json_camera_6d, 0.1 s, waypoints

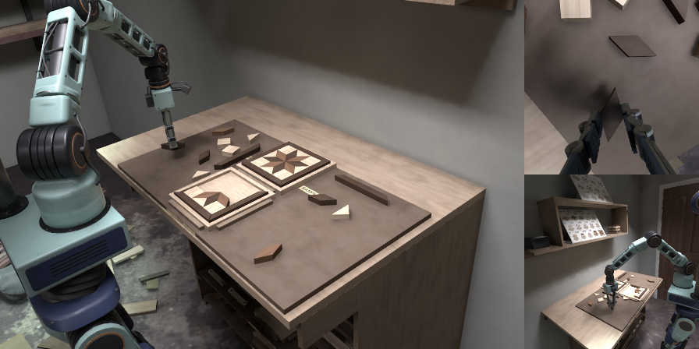R -295 -114 1554, 10 86 50, 30 45 -84, 30. Base. Camera 736, -10 -86 -50
{"arm": {"position": [-0.295, -0.114, 1.554], "rotation": [0.950, -0.234, 0.208, 0.296, 0.453, -0.841], "gripper": 0.030}, "base": [0.000, 0.000, 0.000]}

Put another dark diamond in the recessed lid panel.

{"arm": {"position": [-0.240, -0.071, 1.465], "rotation": [0.974, -0.185, 0.133, 0.206, 0.465, -0.861], "gripper": 0.020}, "base": [0.000, 0.000, 0.000]}
